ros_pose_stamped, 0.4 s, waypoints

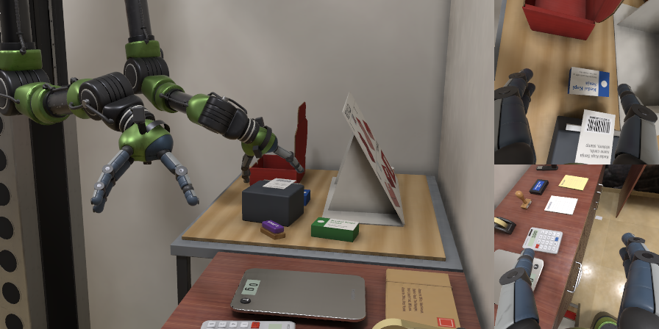R 540 -458 198, 38 -66 -64, -87 -50 0, 126, tips 0 -75 146, 12 74 147, -12 74 147. L 514 177 92, 8 61 -79, 97 12 19, 126, tips 0 73 145, 12 -72 147, -12 -72 147. Base. Camera 1043 -1223 468, -38 89 -23, 92 39 0
right_pose: {position: {x: 0.5397, y: -0.4585, z: 0.1976}, orientation: {x: 0.786, y: -0.453, z: 0.364, w: 0.212}}
right_gripper: {position: 0.1261}
right_thumb: {thumb_x: 0.0000, thumb_y: -0.0749, thumb_z: 0.1456}
right_index: {index_x: 0.0115, index_y: 0.0736, index_z: 0.1467}
right_middle: {middle_x: -0.0115, middle_y: 0.0736, middle_z: 0.1467}
left_pose: {position: {x: 0.5143, y: 0.1765, z: 0.0920}, orientation: {x: -0.604, y: -0.729, z: -0.274, w: 0.172}}
left_gripper: {position: 0.1261}
left_thumb: {thumb_x: 0.0000, thumb_y: 0.0728, thumb_z: 0.1453}
left_index: {index_x: 0.0115, index_y: -0.0715, index_z: 0.1470}
left_middle: {middle_x: -0.0115, middle_y: -0.0715, middle_z: 0.1470}
base: {forward: 0.0000, left: 0.0000, turn_left: 0.000}

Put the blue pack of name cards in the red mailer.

right_pose: {position: {x: 0.5412, y: -0.4586, z: 0.1970}, orientation: {x: 0.786, y: -0.452, z: 0.364, w: 0.212}}
left_pose: {position: {x: 0.5588, y: 0.1818, z: 0.0931}, orientation: {x: -0.627, y: -0.711, z: -0.212, w: 0.237}}
left_thumb: {thumb_x: 0.0000, thumb_y: 0.0730, thumb_z: 0.1458}
left_index: {index_x: 0.0115, index_y: -0.0720, index_z: 0.1471}
left_middle: {middle_x: -0.0115, middle_y: -0.0720, middle_z: 0.1471}
base: {forward: -0.0001, left: -0.0001, turn_left: 0.000}
